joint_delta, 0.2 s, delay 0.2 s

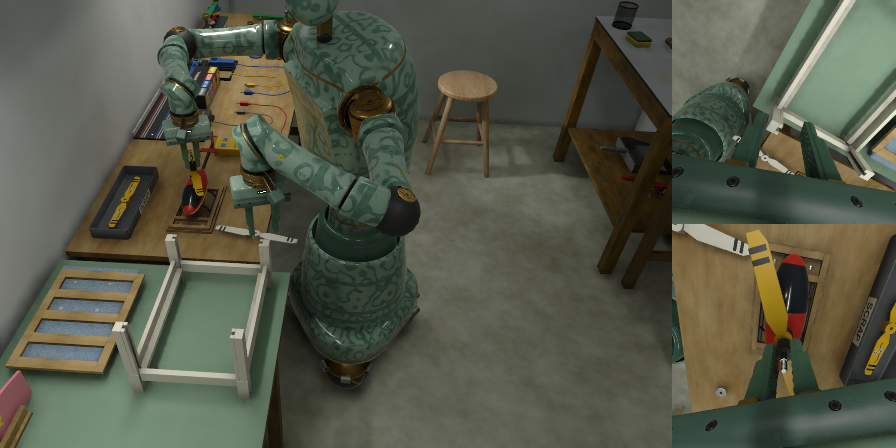R joints 104 20 -87 103 128 -114 36, 473 -40 904, 0 0 -100, 99 -10 0, 15. L joints 90 74 -55 121 155 -145 4, 417 362 983, 0 1 -100, 98 -18 0, 38. Torso joints 218. Base. Camera 681 1242 1768, -33 -68 -65, -91 42 2

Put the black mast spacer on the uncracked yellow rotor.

R500500500500501500500529
